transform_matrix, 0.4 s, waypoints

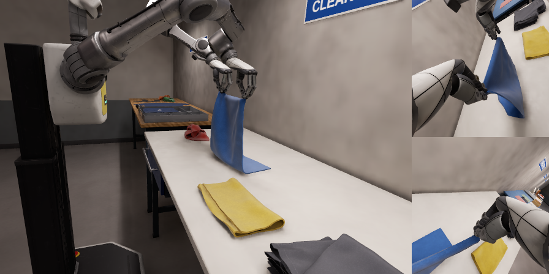R 662 -230 1153, 8 0 -100, 57 -82 5, 0, tips 17 41 134, 23 50 134, 9 53 136, -11 51 132. L 662 14 1154, 9 0 -100, -57 82 -5, 0, tips 17 -40 136, 25 -51 135, 5 -54 135, -11 -52 131. Base. Camera 175 -1114 1227, 33 91 -24, 94 -33 3
right matrix: 0.814 0.574 0.085 0.662 0.577 -0.817 -0.002 -0.230 0.068 0.051 -0.996 1.153; gripper: 0.000; thumb: 0.017 0.041 0.134; index: 0.023 0.050 0.134; middle: 0.009 0.053 0.136; ring: -0.011 0.051 0.132
left matrix: -0.817 -0.570 0.089 0.662 -0.572 0.820 0.002 0.014 -0.074 -0.050 -0.996 1.154; gripper: 0.000; thumb: 0.017 -0.040 0.136; index: 0.025 -0.051 0.135; middle: 0.005 -0.054 0.135; ring: -0.011 -0.052 0.131
base: 0.000 0.000 0.000

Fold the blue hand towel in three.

right matrix: 0.814 0.574 0.082 0.662 0.577 -0.817 -0.003 -0.231 0.066 0.050 -0.997 1.152; thumb: 0.020 0.069 0.121; index: 0.020 0.036 0.127; middle: 0.006 0.043 0.130; ring: -0.011 0.052 0.131
left matrix: -0.817 -0.570 0.087 0.663 -0.572 0.820 0.002 0.014 -0.072 -0.048 -0.996 1.154; thumb: 0.021 -0.075 0.120; index: 0.020 -0.037 0.128; middle: 0.005 -0.046 0.131
base: -0.052 0.000 0.000
